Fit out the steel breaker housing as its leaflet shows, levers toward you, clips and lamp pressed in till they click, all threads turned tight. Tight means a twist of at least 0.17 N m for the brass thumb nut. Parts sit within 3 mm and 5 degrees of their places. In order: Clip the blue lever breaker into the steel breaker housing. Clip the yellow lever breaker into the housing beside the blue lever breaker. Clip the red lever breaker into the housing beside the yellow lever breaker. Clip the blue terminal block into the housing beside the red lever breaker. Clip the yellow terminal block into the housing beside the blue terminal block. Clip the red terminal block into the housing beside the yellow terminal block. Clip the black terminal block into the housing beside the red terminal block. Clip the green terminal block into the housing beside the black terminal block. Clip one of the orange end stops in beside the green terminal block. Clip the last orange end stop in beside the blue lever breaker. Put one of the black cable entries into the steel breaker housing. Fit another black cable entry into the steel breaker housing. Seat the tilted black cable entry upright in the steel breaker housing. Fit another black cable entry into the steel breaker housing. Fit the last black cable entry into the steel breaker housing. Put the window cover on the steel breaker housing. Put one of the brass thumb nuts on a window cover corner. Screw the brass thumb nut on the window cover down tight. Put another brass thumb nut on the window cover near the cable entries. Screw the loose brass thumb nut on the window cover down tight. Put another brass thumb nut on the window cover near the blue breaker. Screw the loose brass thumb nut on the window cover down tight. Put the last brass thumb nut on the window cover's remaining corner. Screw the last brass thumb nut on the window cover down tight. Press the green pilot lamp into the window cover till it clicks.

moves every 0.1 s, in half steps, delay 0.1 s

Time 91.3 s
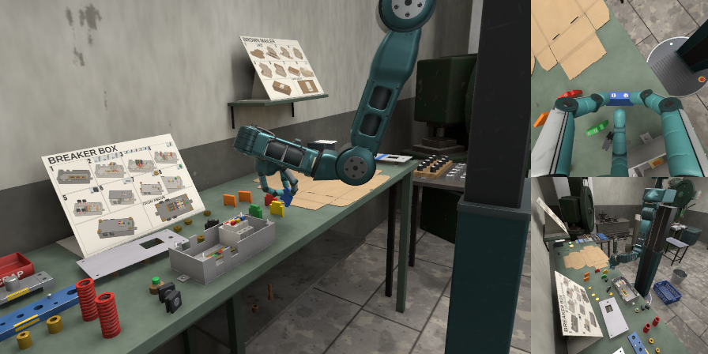C515 R513579500540585534492540409026t500475652i522513652m489507648e552549452

R512488500501474451500t500503499i497497499m494504503
R510490498502478459500i497497498
R508492498502482467500i496496499
R504494499502488477500i496496499
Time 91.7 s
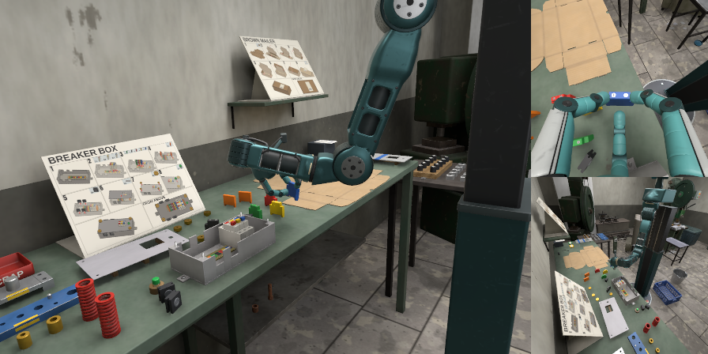C515 R516576500558569543520539410031t500475652i523513652m483510650e551549451

R504496501501492485500i496496499
R502498500500496492500i496496498
Ri496496498
Ri496496498
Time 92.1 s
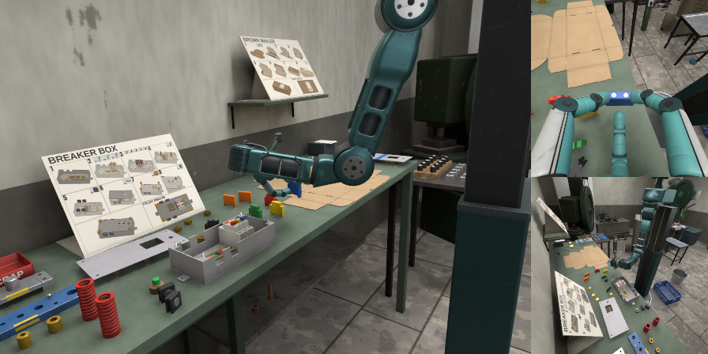C515 R516575501562564546526538411031t500475652i523513652m483510650e551549450

Ri496496498
Ri496496498
Ri496496498
Ri496496498
Ri496496498
Ri496496498
Ri496496498
R500502500i496496499
R500516500495500497500i496496499
R498534500491502494500i496496499
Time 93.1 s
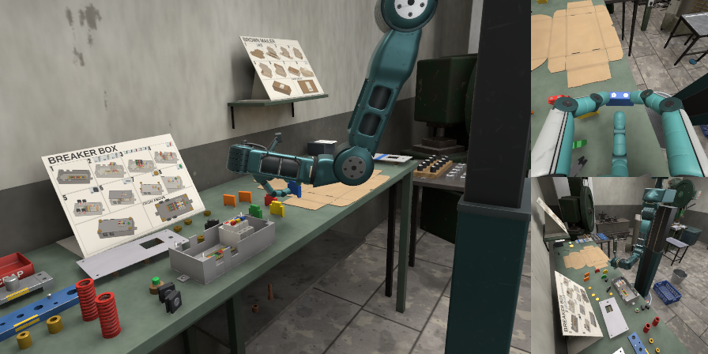C515 R516576500562564546526538411031t500475652i523513652m483510650e551549450

R496552503486504492500i496496498
R496562503486506492500i496496498
R498562500491504494500i495495498m501500500
R498556498t500505498i494494497m502499499
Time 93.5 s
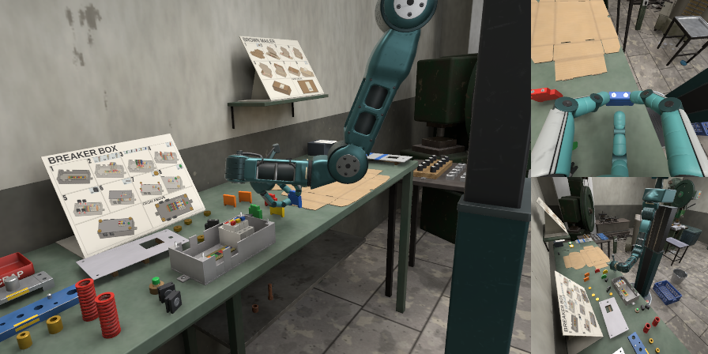C515 R516587501567564538525528408031t500475652i523513653m483510650e546547452

R500546498t500506498i493494497m503498499
R500534500t500507497i492493496m504498498
R500524500t500506498i493494497m502499499
R500518500t500503499i497496498m497502501
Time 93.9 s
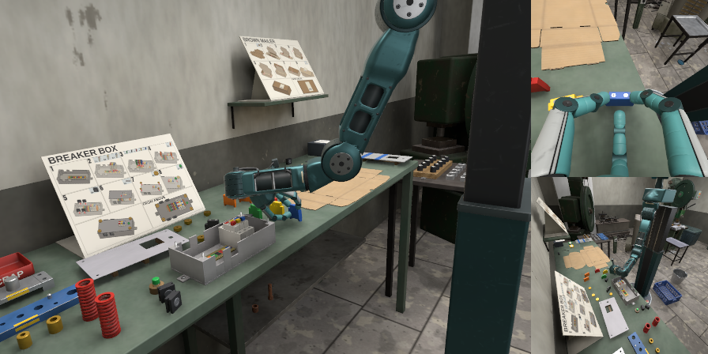C515 R516596500567564537525528407028t500475652i522513652m486508649e544547452

R500510500i497496498
Rt500504499i495494498m498501501
Rt500506498i493494497m501499499
Rt500507498i492493497m503498499
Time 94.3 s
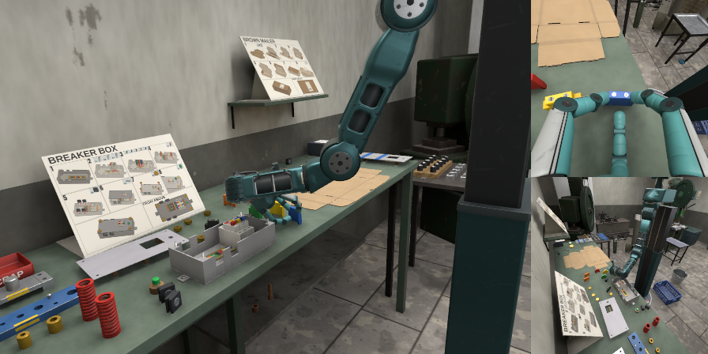C515 R516597500567564538525528407031t500474652i523513652m483510650e544547452

R500500500500500500500t500508497i491492496m504498498
Ri491492496
Ri492493496
Ri492493496
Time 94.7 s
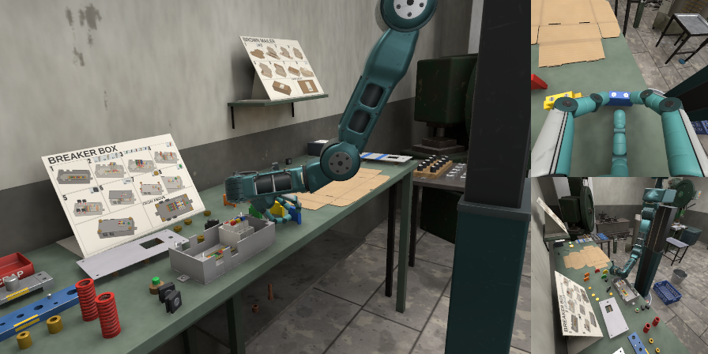C515 R516597500567564538525528407028t500475652i522513652m487508648e544547452

R500500500i492493496
Ri492493496
Ri492493497
Ri492493497
Ri493493497
Rt500504499i496497499
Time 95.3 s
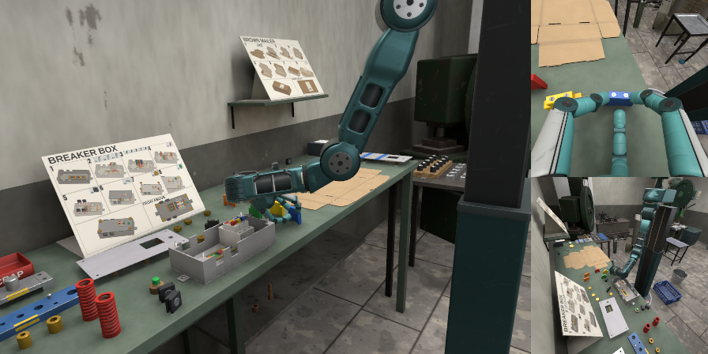C515 R516597500567564538525528407027t500475652i522513652m487508648e544547452

Rt500499500i500500499
Ri501500500m499501500
Rt500498500i501501499m498501500
Rt500498500i502501500m497502500
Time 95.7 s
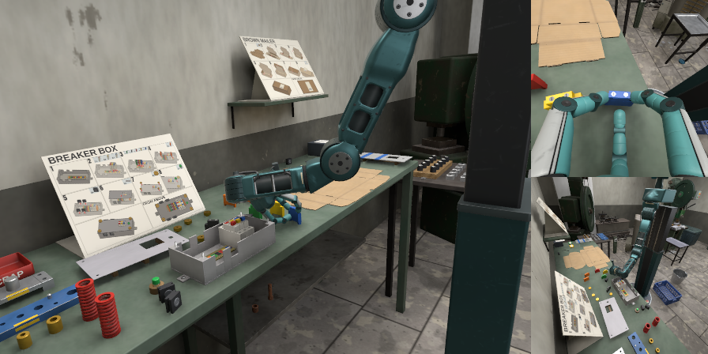C515 R516597500567564538525528407030t500473652i524514652m486508648e544547452

Rt500497500i503502500m496502501
Rt500494500i504502500m491505502
Rt500496500m490506503
Rt500498500i502501500m491505503
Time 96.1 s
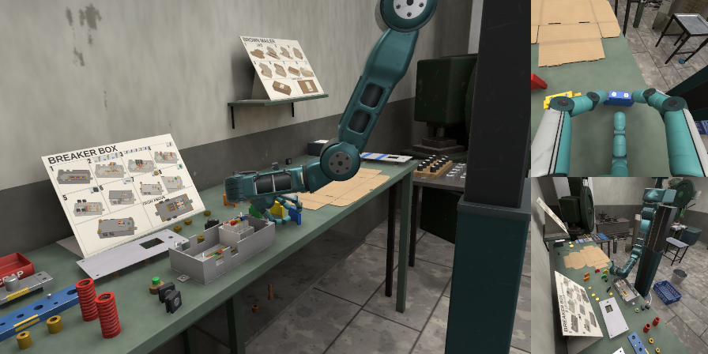C515 R516597500567564538525528407042t500468652i527516652m479512650e544547452

Rm494504502
R500490500
R500476500498500500500m498501501
R500460502498500502500
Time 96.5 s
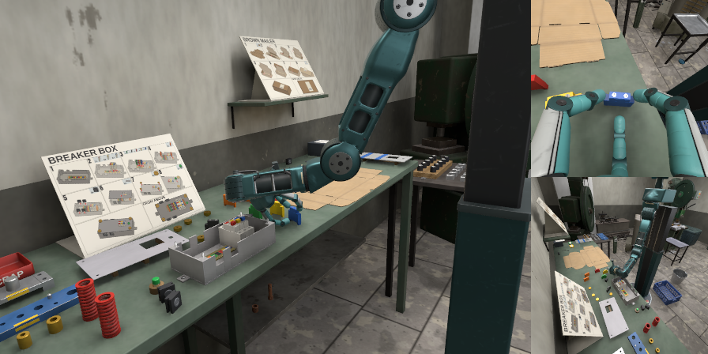C515 R516595500567564537525528407047t500467652i528516652m473516652e545547452

R500448502498500502500
R502452502494500513500
R505466503487500529500
R506486501483500540500
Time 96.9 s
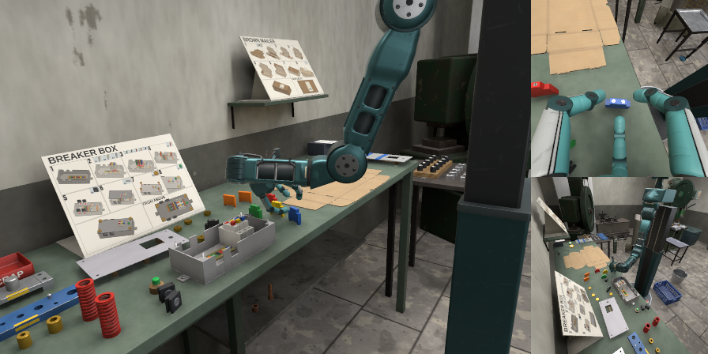C515 R516586501559573534523526406048t500467652i528516652m472516653e550549452

R504502499482500542500
R502508500485500538500
R502506502488500531500
R502504502490500524500
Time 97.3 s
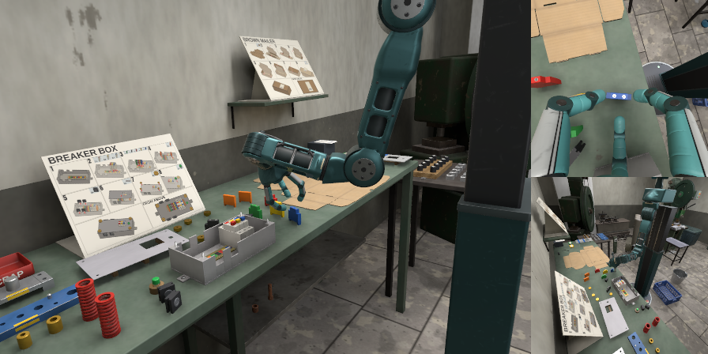C515 R516587500537590525516520403048t500467652i528516652m472516653e560551452

R502502500493500518500
R502500500498500509500
hold
R500500500500500500500
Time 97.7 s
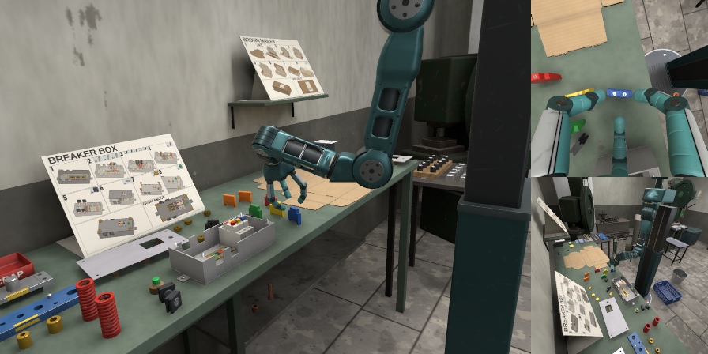C515 R516588500529593522515518403048t500467652i528516652m472516653e563552451

hold
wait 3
R500512502500506500500
R500522502500510502500
R500528502500510502500
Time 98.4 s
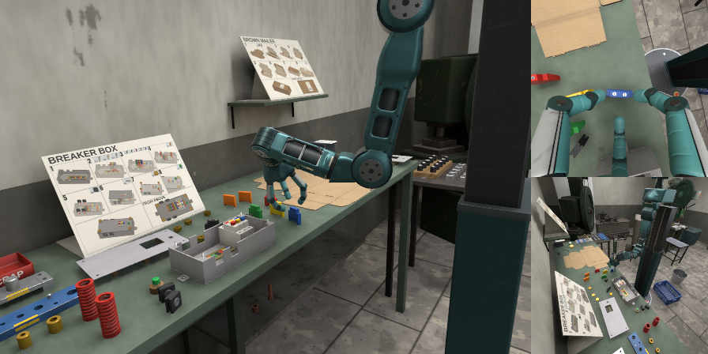C515 R516590500529593521511518402048t500467652i528516652m472516653e563552451

R500528500500508500500
R500524500
R500518500
R500510500
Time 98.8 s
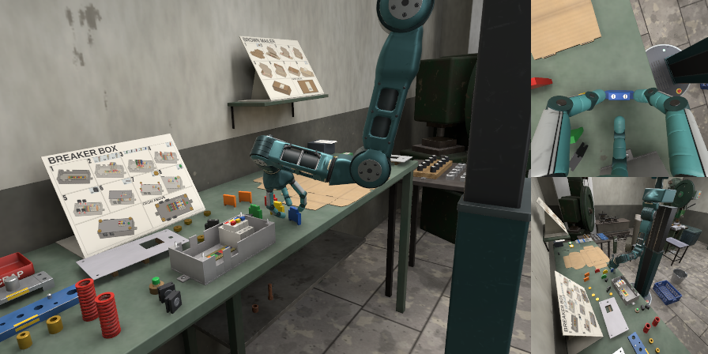C515 R516595501530593520508518402048t500467652i528516652m472516653e562552452

R500504500
hold
Rt500502500i499499500m503499500
Rt500508500i494496500m507496500
Rt500511500i491495500m510494500
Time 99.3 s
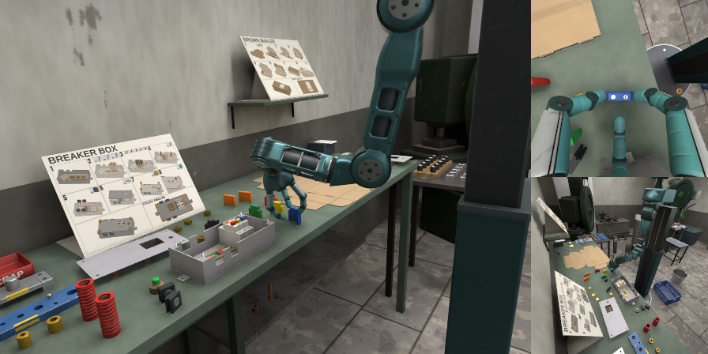C515 R516595501530593520508518402043t500470652i526515652m475515653e562552452

Rt500510500i491495500m505497500
Rt500499500i501500500m505497500
Rt500503498i496498498m503498498
Rt500507497i491495496m507496496
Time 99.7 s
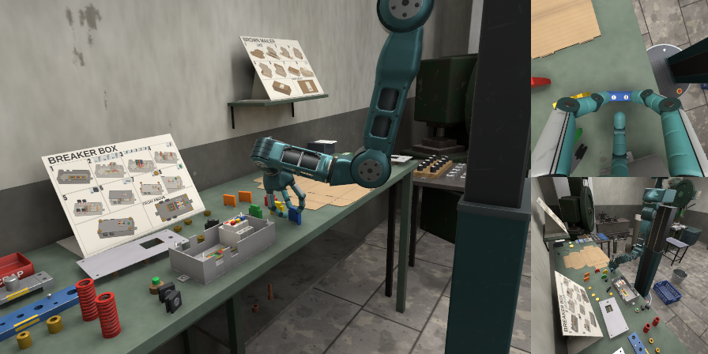C515 R516595500530593520508518402033t500474653i524514653m482511652e562552452

Rt500511496i487492494m510494494
hold
Ri487493495
Rm502499500
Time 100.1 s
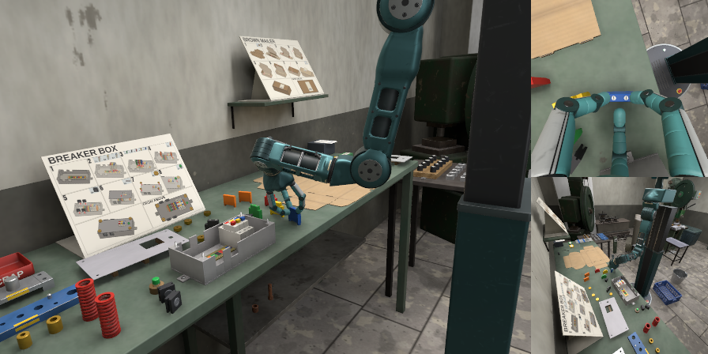C515 R516595500530593520508518402023t500476652i522513652m491505647e562552452

Rt500510496
hold
R500498500
R500490500
R500482500
R500474500
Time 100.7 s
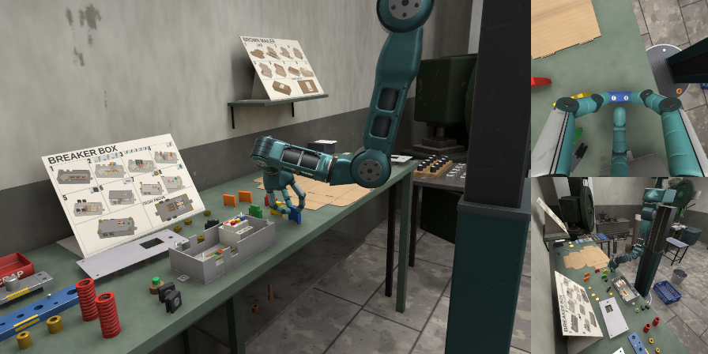C515 R516594500530593520508518402023t500476652i522513652m491505647e562552452

R500468500
R500472500
R500478500
hold
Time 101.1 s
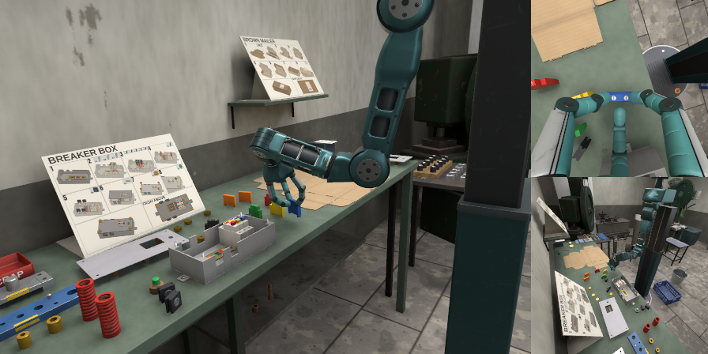C515 R516588500530593520508518402023t500476652i522513652m491505647e561552452

R500496500
hold
hold
R496480499
R489462494500498500500
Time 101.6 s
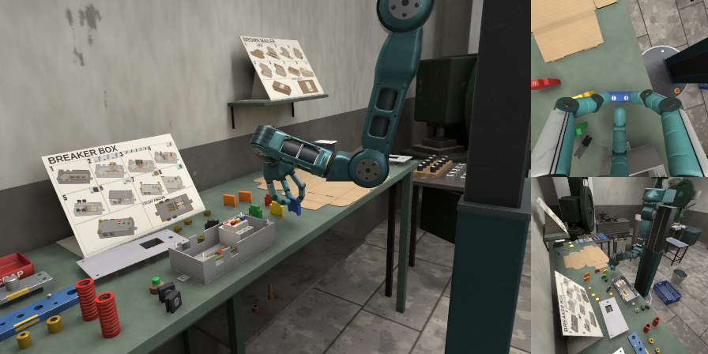C515 R516586500530593520508518402023t500476652i522513652m491505647e561551452

R471454477500494500500
R453458458500490500500
R433468436500488500500
R420478422500484500500
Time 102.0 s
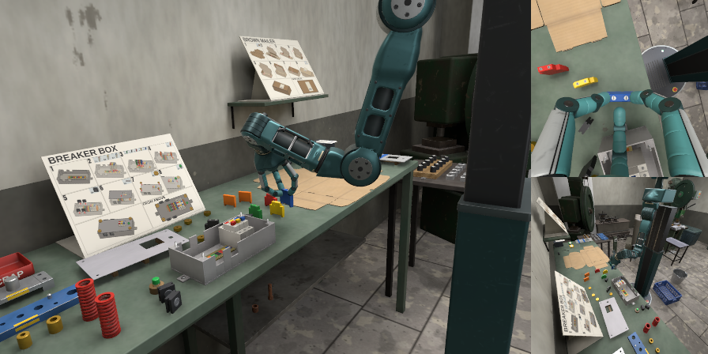C515 R506577492528593522514519403023t500476652i522513652m491505647e553550451

R417476416500482500500
R416466414500482500500
R419462416500484500500
R419464418500486500500
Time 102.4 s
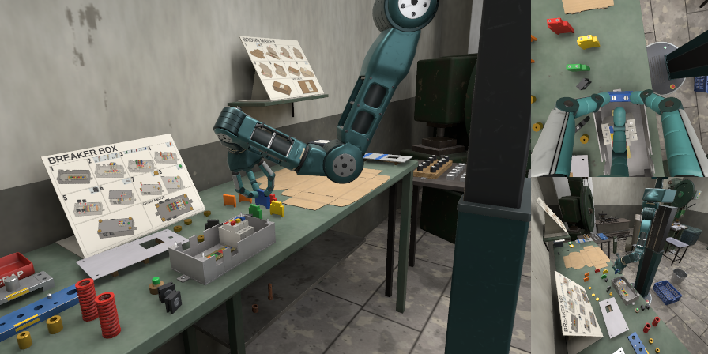C515 R489571475526593526526519406023t500476652i522513652m491505647e540545445

R424476423500486500500
R431490428498486502500
R444504442498488500500
R456514453498492500500
